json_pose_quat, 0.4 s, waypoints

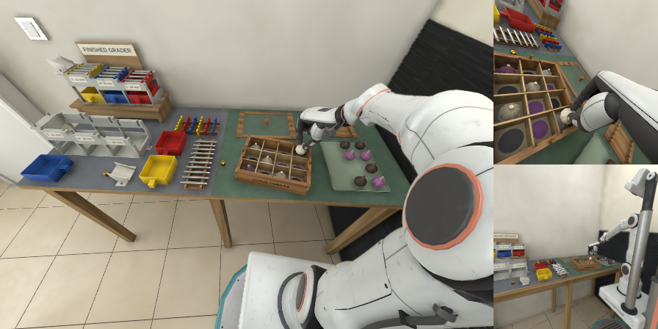R 573 28 109, 7 5 -100, 76 64 8, 0, tips 22 52 176, 24 79 178, 9 65 89, -14 61 79, -31 59 72. Base. Camera 16 168 614, 63 10 -77, 16 -99 0
{"arm": {"position": [0.573, 0.028, 0.109], "rotation": [0.018, 0.423, 0.905, 0.037], "gripper": 0.000, "thumb": [0.022, 0.052, 0.176], "index": [0.024, 0.079, 0.178], "middle": [0.009, 0.065, 0.089], "ring": [-0.014, 0.061, 0.079], "little": [-0.031, 0.059, 0.072]}, "base": [0.000, 0.000, 0.000]}

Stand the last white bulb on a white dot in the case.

{"arm": {"position": [0.574, 0.029, 0.069], "rotation": [0.019, 0.423, 0.905, 0.038], "thumb": [0.023, 0.063, 0.173], "index": [0.025, 0.068, 0.174], "middle": [0.009, 0.064, 0.089]}}
